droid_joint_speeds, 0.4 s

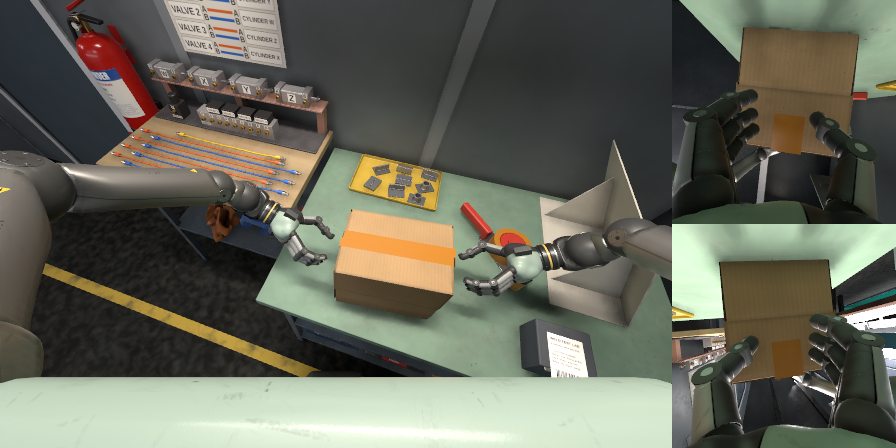R joints 37 77 -67 89 -47 49 -73, 413 -334 135, 4 86 -50, -100 8 4, 58, tips 0 -39 145, 23 37 146, 0 37 146, -23 37 147. L joints 81 36 -121 83 -16 49 -44, 479 34 138, -33 -81 -48, 94 -35 -5, 60, tips 0 40 145, 23 -38 147, 0 -38 147, -23 -37 147. Torso joints 833. Base. Head 0 55. Camera 127 -2 749, 57 0 -82, 0 -100 0

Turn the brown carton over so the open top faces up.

[0.00, -0.01, -0.01, -0.01, -0.02, 0.04, -0.05, 0.53, 0.000, 0.000, 0.000, 0.000, 0.000, 0.000, 0.000, 0.000, 0.000, 0.000, 0.000, 0.000, -0.01, 0.00, 0.00, -0.01, 0.00, 0.00, -0.01, 0.52, 0.000, 0.000, 0.000, 0.000, 0.000, 0.000, 0.000, 0.000, 0.000, 0.000, 0.000, 0.000, 0.000, 0.000, 0.000, 0.000, 0.00, 0.00]
